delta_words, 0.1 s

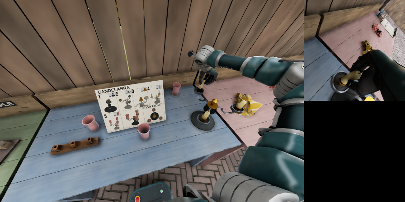R 333 408 544, 0 100 -1, 88 1 47, 15, tips 15 32 124, 21 63 125, 4 61 125, -13 57 122, -27 59 109. Base. Camera 662, 0 74 68, 100 0 0

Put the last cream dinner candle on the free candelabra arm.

R left 1 tipaway 0 close 15t500508498i500494498m500497499r500500500l500500500 B500500500
